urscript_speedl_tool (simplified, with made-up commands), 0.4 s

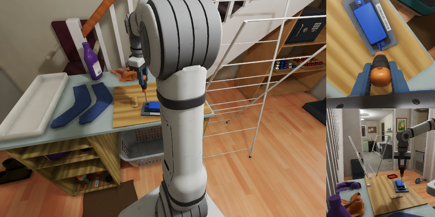R -90 374 562, 1 100 -1, -41 0 -91, 27. Camera 568, 0 70 71, 100 0 0

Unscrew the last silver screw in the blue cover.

speedl(in_tool([0.003, 0.003, 0.000, 0.01, -0.01, -1.93]), a=5)
rq_move(216)
